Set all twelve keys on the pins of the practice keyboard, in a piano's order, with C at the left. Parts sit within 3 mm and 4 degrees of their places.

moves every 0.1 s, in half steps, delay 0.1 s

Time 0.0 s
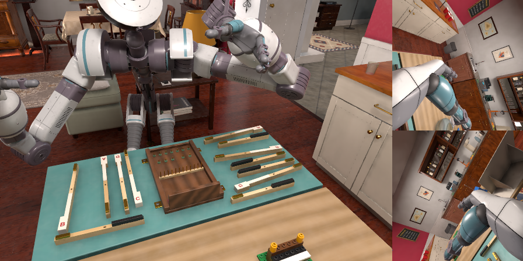C533 R390565391597498478478514403119t521486652i530630654m506630655e323667475 L524537406463503407413462533119t521513652i530370654m506370654e599598499

hold
R501502501t500503501i500497501m500496500 L500502500t500497501i500503501m500504500
R504504501t500507501i500493501m500493500 L499506501t500493501i500507501m500507500
R504504501t500510501i500490501m500490500 L499506501t500490501i500510501m500510500
Rt500511500i500490500m500489500 Lt500489500i500510500m500511500
Rt500510500i500490500m500489500 Lt500490500i500510500m500511500
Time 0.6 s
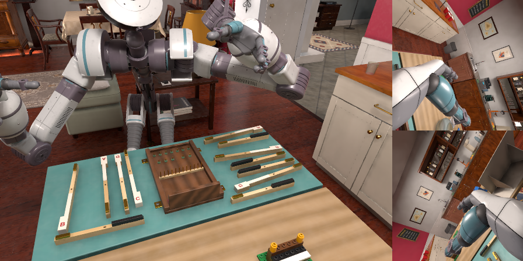C533 R390566391597498478478514403105t522495653i530620655m506622654e323668476 L524538406463503407413462533105t522505653i530380655m506379654e600598500

Rt500510500i500490500m500489500 Lt500490500i500510500m500511500
Rt500511500i500490500m500489500 Lt500489500i500510500m500511500
Rt500511500i500490500m500489500 Lt500489500i500510500m500511500 B496501502
Rt500511500i500489500m500489500 Lt500489500i500511500m500511500 B484503509
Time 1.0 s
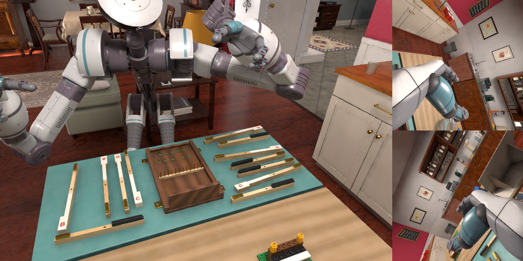C533 R390566391597498478478514403082t522506653i530609655m506609654e323668476 L524538406463503407413462533082t522494653i530391655m506391654e600598500

Rt500511500i500489500m500489500 Lt500489500i500511500m500511500 B468506518
Rt500510500i500489500m500489500 Lt500490500i500511500m500511500 B455509525
Rt500509500i500489500m500489500 Lt500491500i500511500m500511500 B449511528
Rt500509500i500489500m500489500 Lt500491500i500511500m500511500 B451510527
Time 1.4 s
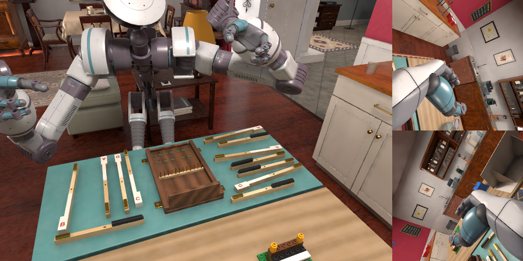C533 R402566403599498483484514402052t521521653i530594655m506593655e331668486 L534538426469503405412462528052t522479653i530406655m506407655e606598529

Rt500509500i500489500m500489500 Lt500491500i500511500m500511500 B460508522
Rt500510500i500493500m500493500 Lt500490500i500507500m500505500 B474505514
Rt500510500i500493500m500495500 Lt500490500i500507500m500505500
Rt500503499i500495499m500498499 Lt500497499i500505499m500503499
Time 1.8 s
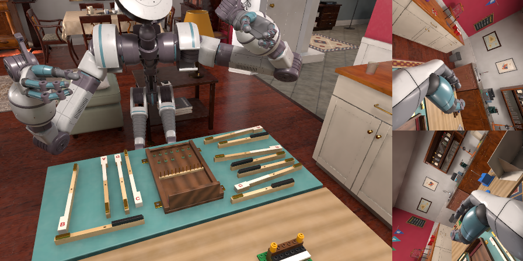C533 R413565418599498489489514402029t521532653i530582655m506582655e337668494 L544537449474502403410462523030t522468653i530418655m506418655e609598549

Rt500499500i500498500m500499500 L498506487t500501500i500502500m500501500
Rt500501500i500499500m500498500 Lt500499500i500501500m500502500
Rt500505499i500496499m500499500 Lt500495499i500504499m500501500
Rt502520495i500487496m500494498 Lt502480495i500513496m500507498
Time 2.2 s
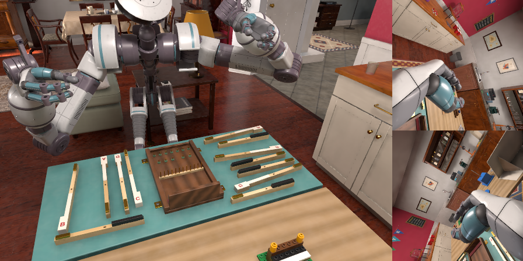C533 R413566416599498489489514402023t521535653i530578655m506579654e336668493 L543538446474503403410462523024t522465653i530422655m506420654e608598548

Rt500501500i500501500m500499500 Lt500499500i500499500m500501500
Rt500501500i500501500m500499500 Lt500499500i500499500m500501500
Rt499492503i500508502m500502501 Lt499508503i500492502m500498501
hold
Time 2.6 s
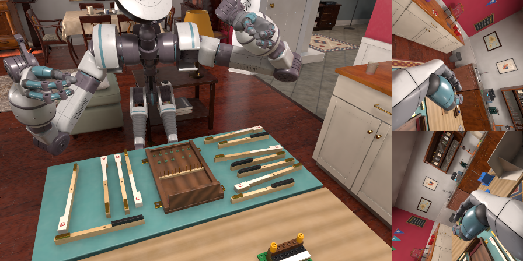C533 R413566416599498489489514402014t522541652i530575654m506577654e336668493 L543538447474503403410462523014t522459652i530425654m506423654e608598548

hold
Rt500499500 L499500499t500501500m500499500
L493504496503504500500
L488506492503508500500e500498503
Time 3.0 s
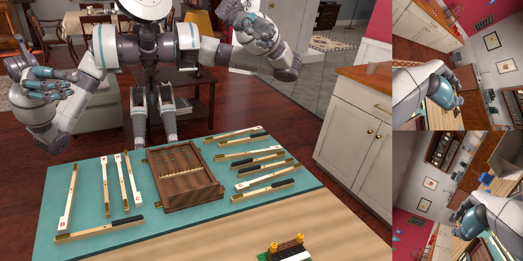C533 R413566417599498489489514402019t521538653i530578654m506578654e336668493 L543538447474503404410462523020t521462653i530422654m506422654e608598548

L483508489504512501500e503494508
L477510489506514500500e503490508
L471512487507518501500e502488507
L466514484509522503500e503490508
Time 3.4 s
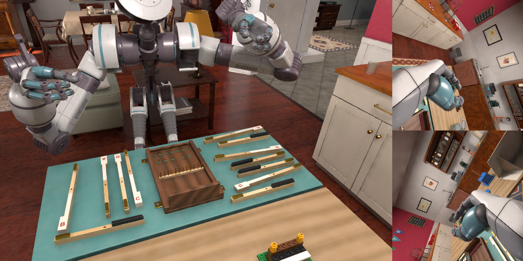C533 R413566417599498489489514402020t521538653i530578654m506578654e336668493 L538540445465507407413461530020t521462653i530422654m506422654e609596549

L460516484510524504500e504492507
L454518487510528504500e503486511
L450518489510530507500e506484517
L450516492510532510500e505486515
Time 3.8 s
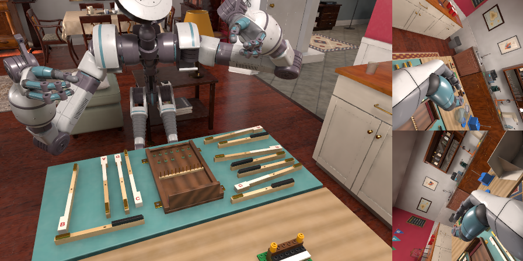C533 R413566417599498489489514402020t521538653i530578654m506578654e336668493 L530543442451511414419457541020t521462653i530422654m506422654e609595550

L447512494510534512500e505484515
L445510497510536515500e506486517
L443502502508538518500e506486520
L445496506506538522500e505482521
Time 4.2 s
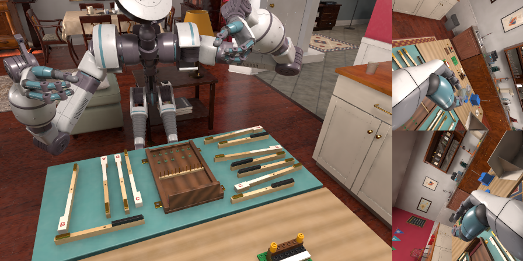C533 R413566417599498489489514402020t521538653i530578654m506578654e336668493 L516546441428511432438446556020t521462653i530422654m506422654e610591553

L451486509506536528500e505482521
L458476510505534532500e506480525
L466466509502530535500e506482525
L476454511500528541500e505484527
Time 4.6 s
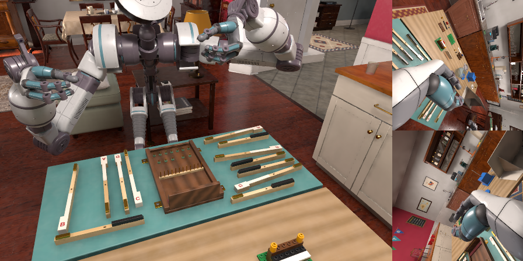C533 R413566417599498489489514402020t521538653i530578654m506578654e336668493 L504542444412497452466433566020t521462653i530422654m506422654e611587557

L490442507499524545500e505486527
L506432503497520550500e504484525
L503434500499518548500e503490514
L484450496501520545500e498490493
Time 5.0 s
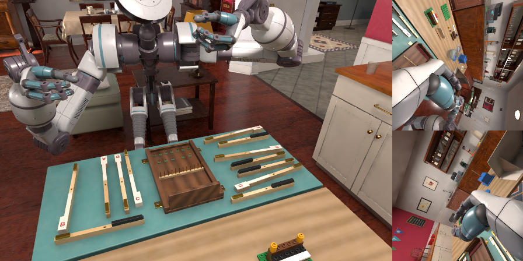C533 R413566417599498489489514402020t521538653i530578654m506578654e336668493 L503528446412467467501428570020t521462653i530422654m506422654e612584561

L471462492504520545500e498492484
L476468485504516545500e497492480
L488468478506510544500e495494476
L499472469508506544500e495492476
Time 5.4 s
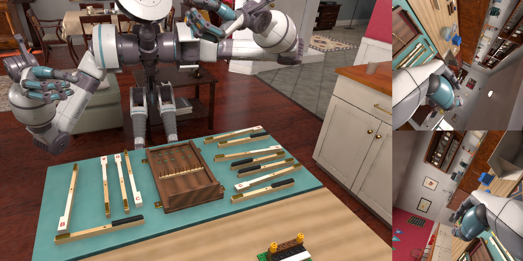C533 R413566417599498489489514402020t521538653i530578654m506578654e336668493 L498519445421444476530431566020t521462653i530422654m506422654e612582558

L504478460513502542500e495490476
L509490453515498539500e495492476
L513500446517494538500e495490476
L519508439519488535500
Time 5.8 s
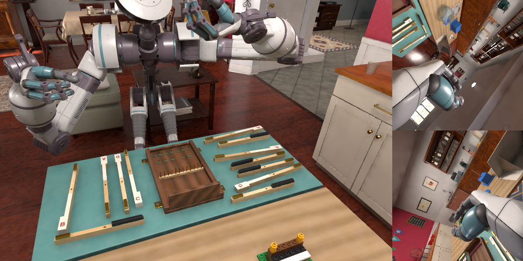C533 R413566417599498489489514402020t521538653i530578654m506578654e336668493 L500514435443423471553439558020t521462653i530422654m506422654e610580551

L524518437524486530500
L524528437525484529500
L525538436526482525500e494486480
L524550437529482522500e494486480
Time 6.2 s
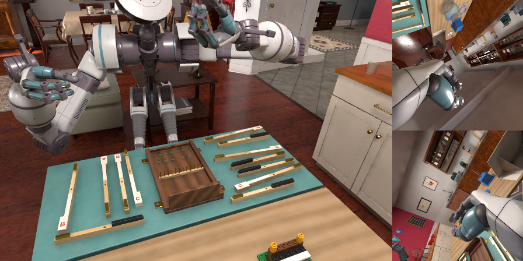C533 R413566417599498489489514402020t521538653i530578654m506578654e336668493 L506518420465419453560442555020t521462653i530422654m506422654e608578546

L524558440530482517500e494482483
L522564444532482513500e494484483
L521566451531482510500e492484482
L519570457531484508500e492484482
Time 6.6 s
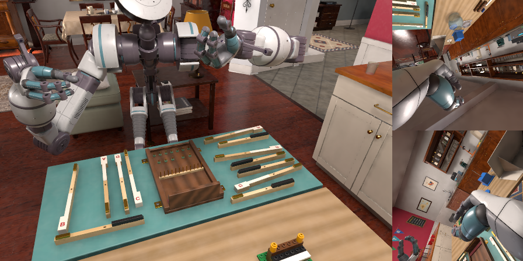C533 R413566417599498489489514402020t521538653i530578654m506578654e336668494 L511529408480427435561439550020t521462653i530422654m506422654e607576543

L517568461530484506500
L516568468528486505500
L512566476527486503500e494486486
Re503498503 L512564481528488502500e495488487
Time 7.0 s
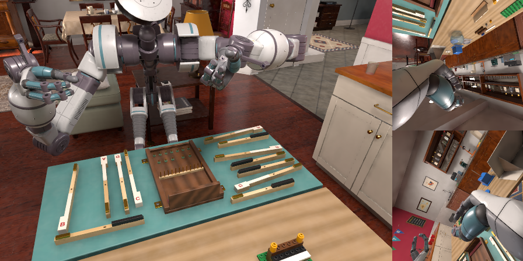C533 R413566417599498489489514402020t521538653i530578654m506578654e336668493 L515544399491442419558431543020t521462653i530422654m506422654e606573540

L509560484525490499500
L510554487523492499500
L508546491518492501500
L507536496516494501500
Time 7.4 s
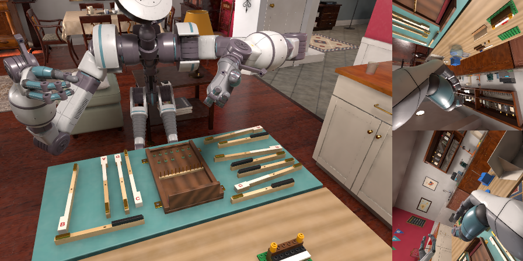C533 R413566417599498489489514402020t521538653i530578654m506578654e337668493 L518558395498458409555424534020t521462653i530422654m506422654e605571538

L503530497513496498500
L503522497510496498500
L501514499
L501506499503500500500
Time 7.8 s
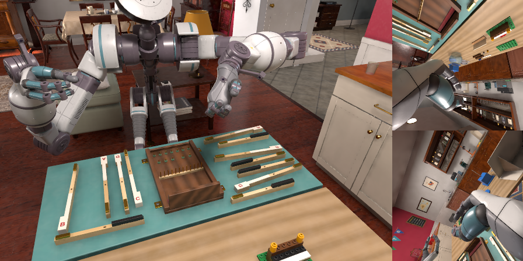C533 R413566417599498489489514402020t521538653i530578654m506578654e337668493 L519566394502467406554421529020t521462653i530422654m506422654e604570537

hold
hold
hold
Re480492506
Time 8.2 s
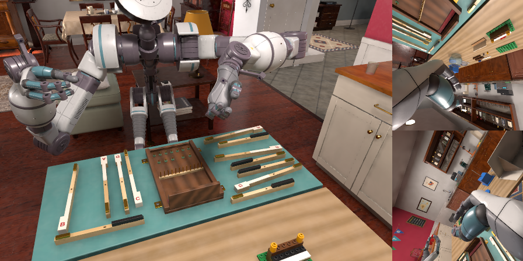C533 R413566417599498489489514402020t521538653i530578654m506578654e337668493 L519566393501467406554420528020t521462653i530422654m506422654e604569537

Re448478517
Re424466525 L499500501
Re419458528
Re422454528
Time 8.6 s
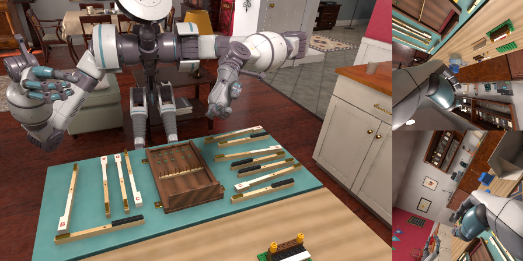C533 R413566417599498489489514402020t521538653i530578654m506578654e323661498 L519566394501467406554420528020t521462653i530422654m506422654e604570537

R500498500e427452528
Re430448528
Re430444528
Re433440527
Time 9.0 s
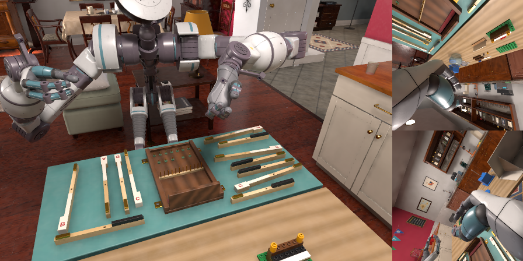C533 R413566417599498489489514402020t521538653i530578654m506578654e308650504 L519566394501467406554420528020t521462653i530422654m506422654e604569537

Re437438526
Re441436527
Re446432526
Re448430526
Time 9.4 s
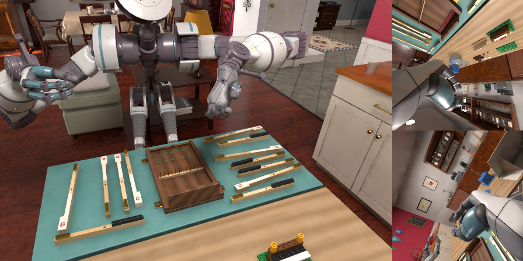C533 R413566417599498489489514402020t521538653i530578654m506578654e295636509 L519566394501467406554420528020t521462653i530422654m506422654e604569537

Re453428524
R500498500e458430521
Re462428520
Re465428519
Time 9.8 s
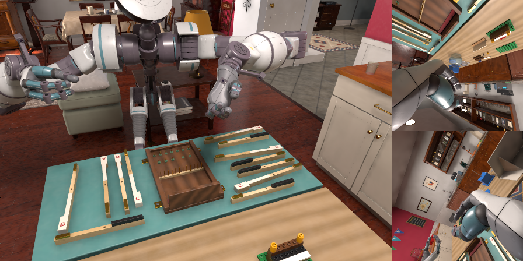C533 R413566417599498489489515402020t521538653i530578654m506578654e286621514 L519566394501467406554420528020t521462653i530422654m506422654e604569537

R500500500499500501500e468430519
Re476436516
Re481442515
Re486446512
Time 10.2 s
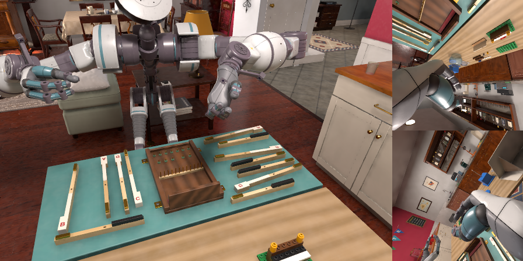C533 R413566417599498489489514402020t521538653i530578654m506578654e281607517 L519566394501467406554421528020t521462653i530422654m506422654e604569537

Re488454510
R500498500e489458509
Re489464509
Re495468506
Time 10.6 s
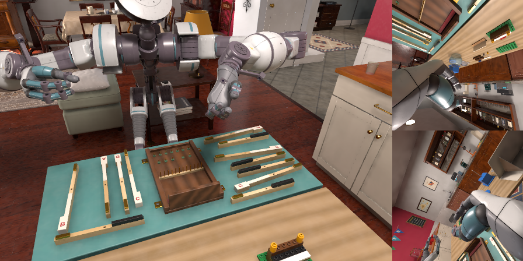C533 R413566417599498489489514402020t521538653i530578654m506578654e279600519 L519566394501467406554420528020t521462653i530422654m506422654e604570537

Re493474507
Re496476504
Re495480506
hold
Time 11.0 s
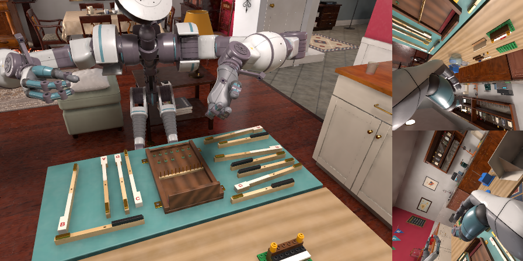C533 R413566417599498489489514402020t521538653i530578654m506578654e278594520 L519566394501467406554420528020t521462653i530422654m506422654e604570537

hold
hold
hold
R514516497508498497500 L510518498508496500500
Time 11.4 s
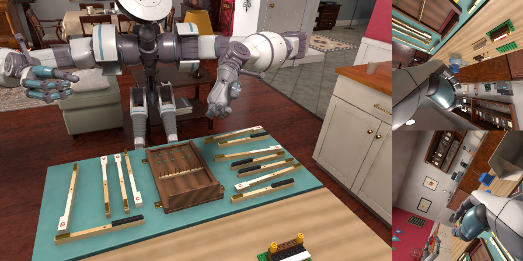C533 R413566417599498489489514402020t521538653i530578654m506578654e277593520 L519566394501467406554420528020t521462653i530422654m506422654e604570537

R531534491518498498500 L520538499516492498500
R552552486530496498500 L530560498524488498500
R568564487535494498500e538548434 L537578502530486498500
R578570493537494502500e542548429 L540588507535486498500
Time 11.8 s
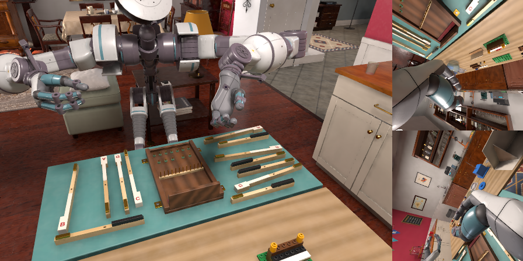C533 R421574415600498491492530405020t521538653i530578654m506578654e281598514 L524576393507480402551416521020t521462653i530422654m506422654e604569537

R582568500537492505500e552550425 L540590516538486495500
R585566509537492507500e554546425 L535590524541488495500
R585566514534492510500e557538428 L532588530542490496500
R584564522533492515500e559532429 L531588537542490496500
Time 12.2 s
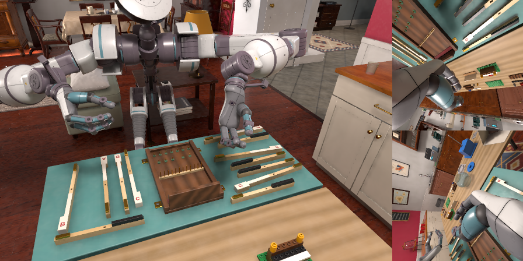C533 R438589416600503496496554416020t521538653i530578654m506578654e291609498 L532597397516507401546411501020t521462653i530422654m506422654e604567537

R581564527530490517500e562526432 L530580544542492496500
R579562533529490519500e566520433 L529558557548494496500
R576562536529492522500e567514434 L526534569554496496500
R571566542526492528500 L521522577557498498500
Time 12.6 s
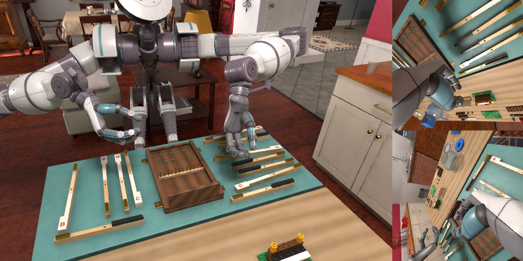C533 R456603422599514505493571430020t521538653i530578654m506578654e304615484 L539613408521537410544414475020t521462653i530422654m506422654e604566537

R566564546525492532500 L517520582557500501500
R562550553527494539500 L514524587557502501500
R555534558525494546500 L511524590555504503500e497492497
R539522558520496552500 L506526593555508505500e497492497
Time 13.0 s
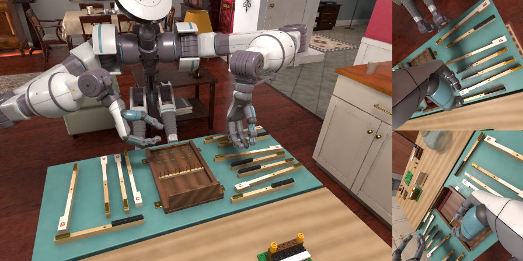C533 R470618435590540516474580447020t521538653i530578654m506578654e325614465 L543621430520573435542434438020t521462653i530422654m506422654e603563537

R521520553516498553500 L501528595554508507500e498502496
R500520544512500555500 L497530593551510510500e501510499
R484520534507502556500e571430454 L496534592551512513500e501512499
R470522524502504557500e554408463 L496536589551512515500e501516496
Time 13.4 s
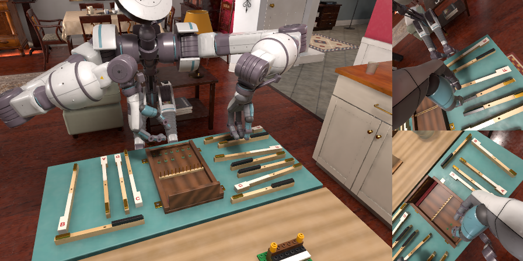C533 R471623444572566521448571453020t521538653i530578654m506578654e338606455 L543627449511591461540460418020t521462653i530422654m506422654e604563538

R457524514497506558500e543390472 L493540587550512517500e503524494
R444524505493510557500e533382482 L494542574543512516500e503526494
R436524498492512555500e531382491 L495538558533510515500e498524496
R429528491487512554500e531384496 L495530537523506511500
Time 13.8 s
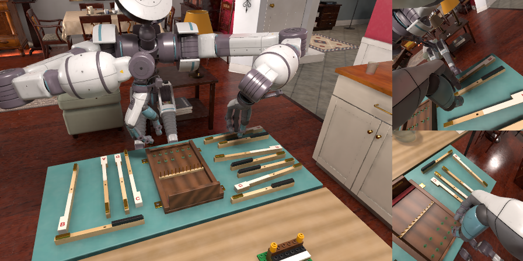C533 R458630446537592514419539457020t521538653i530578654m506578654e349579449 L541637469497600495534496406020t521462653i530422654m506422654e605569538

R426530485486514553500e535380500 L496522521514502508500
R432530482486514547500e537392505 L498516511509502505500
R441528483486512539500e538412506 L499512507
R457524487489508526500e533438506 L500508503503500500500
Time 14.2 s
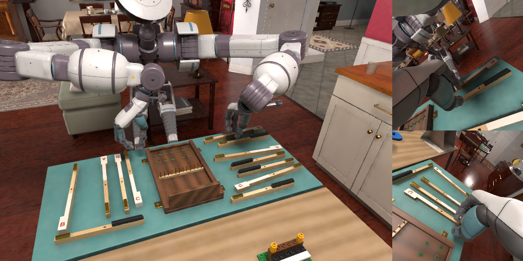C533 R442637443505600502407505463020t521538653i530578654m506578654e356557450 L540640472493600502532505405020t521462653i530422654m506422654e605571537

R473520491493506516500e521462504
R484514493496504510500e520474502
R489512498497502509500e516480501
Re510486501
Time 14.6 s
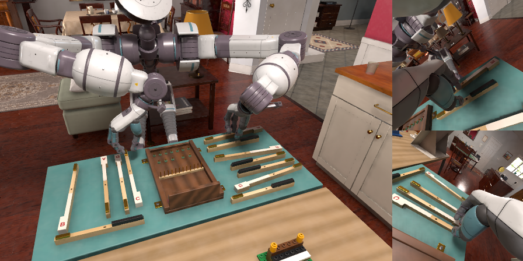C533 R437640441496600499406496466020t521538653i530578654m506578654e359552450 L540641472493600503533505406020t521462653i530422654m506422654e605571537

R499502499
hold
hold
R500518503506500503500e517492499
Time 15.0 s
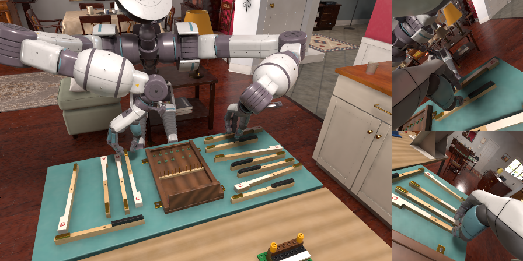C533 R437641441495600498406495466020t521538653i530578654m506578654e361550450 L540641472493600503533505406020t521462653i530422654m506422654e605571537

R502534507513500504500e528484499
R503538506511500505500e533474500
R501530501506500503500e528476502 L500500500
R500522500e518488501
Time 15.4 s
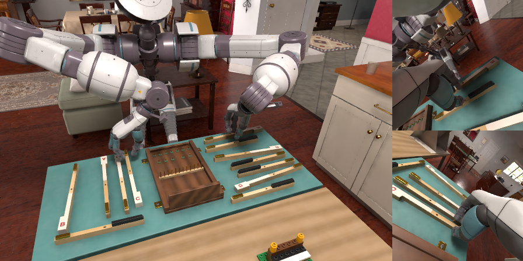C533 R437648442492600505406494465020t521538653i530578654m506578654e367546450 L540641472493600503533505406020t521462653i530422654m506422654e605571537

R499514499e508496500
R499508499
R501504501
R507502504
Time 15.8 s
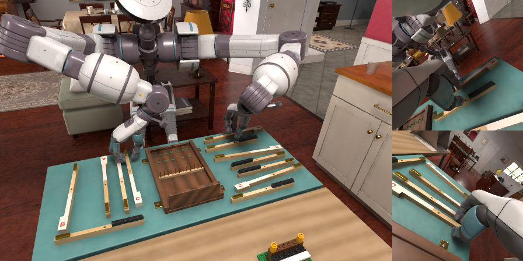C533 R437650442492600505406495465020t521538653i530578654m506578654e368545450 L540641473493600503533505406020t521462653i530422654m506422654e605571537

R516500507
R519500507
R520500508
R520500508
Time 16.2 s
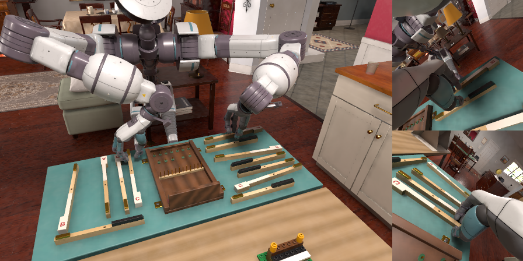C533 R440650443492600505406494465020t521538653i530578655m506578654e372546449 L540641473493600503533505406020t521462653i530422654m506422654e605571537

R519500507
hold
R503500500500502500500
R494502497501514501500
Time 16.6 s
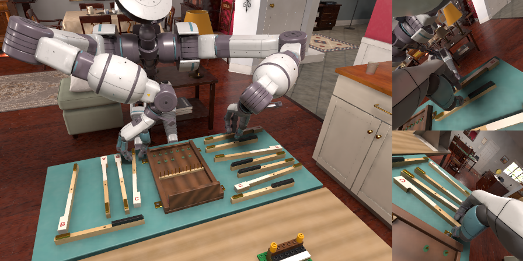C533 R443650444492600505406494466020t521538653i530578655m506578654e374546449 L540641473493600503533505406020t521462653i530422654m506422654e605571537

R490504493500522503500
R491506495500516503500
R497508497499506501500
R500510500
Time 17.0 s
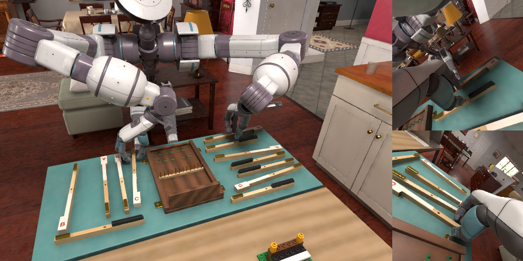C533 R441651443491599506403493476020t521538653i530578655m506578654e374548448 L540641472493600503533505406020t521462653i530422654m506422654e605571537

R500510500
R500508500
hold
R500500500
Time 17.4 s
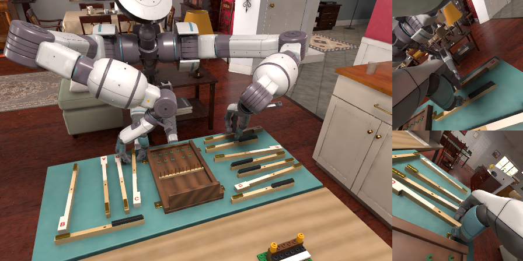C533 R441653443491599506403493476020t521538653i530578655m506578654e375549448 L540641473493600503533505406020t521462653i530422654m506422654e605571537

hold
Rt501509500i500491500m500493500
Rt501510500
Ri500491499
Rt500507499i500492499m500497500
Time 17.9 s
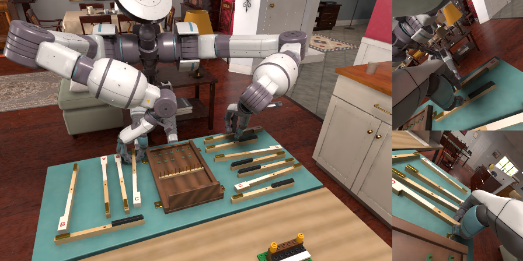C533 R441653443491599506403493476009t522543654i530573655m506573655e375549448 L540641473493600503533505406020t521462653i530422654m506422654e605571537

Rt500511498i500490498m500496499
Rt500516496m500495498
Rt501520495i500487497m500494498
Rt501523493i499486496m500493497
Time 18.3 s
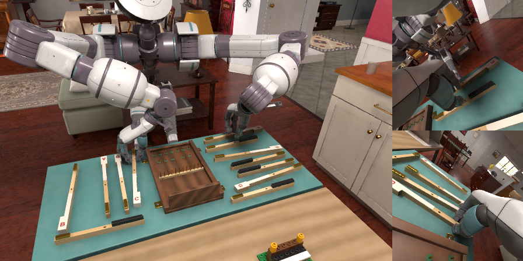C533 R441652443491599506403493476008t522544655i530572656m506572655e375549448 L540641473493600503533505406020t521462653i530422654m506422654e605571537

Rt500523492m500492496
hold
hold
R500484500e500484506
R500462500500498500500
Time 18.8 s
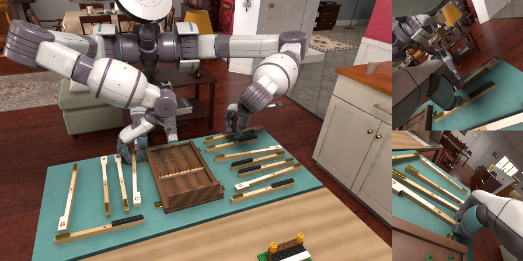C533 R441652443491599506403493476007t521545654i530572657m505572655e375549448 L540641473493600503533505406020t521462653i530422654m506422654e605571537

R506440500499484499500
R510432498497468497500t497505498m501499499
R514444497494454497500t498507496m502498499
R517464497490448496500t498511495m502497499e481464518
